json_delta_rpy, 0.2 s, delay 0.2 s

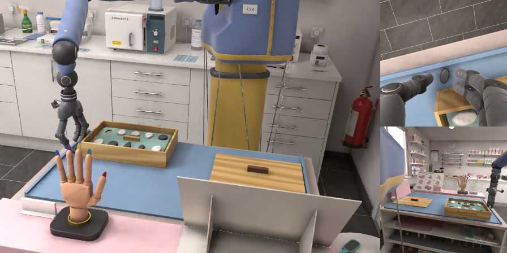R 510 -817 904, 0 0 -100, -84 54 0, 41, tips 0 -32 177, 15 31 178, -15 31 178. Base. Camera 1942 -504 1629, -90 10 -42, 9 99 5

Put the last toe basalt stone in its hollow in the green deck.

{"arm": {"position": {"x": 2.5, "y": 3.3, "z": -5.9}, "grip": 0.26, "thumb": {"thumb_x": 0.0, "thumb_y": 2.1, "thumb_z": -0.8}, "index": {"index_x": 0.0, "index_y": -1.7, "index_z": -0.5}, "middle": {"middle_x": 0.0, "middle_y": -1.6, "middle_z": -0.5}}}
